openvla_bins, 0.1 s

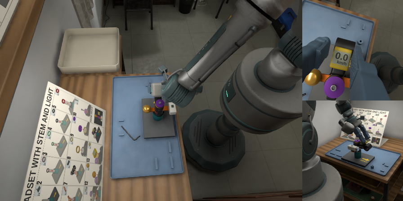R 47 -51 750, -12 -9 99, 99 -5 11, 41. Camera 801, 3 -48 -88

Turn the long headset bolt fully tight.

128 129 124 139 121 121 50
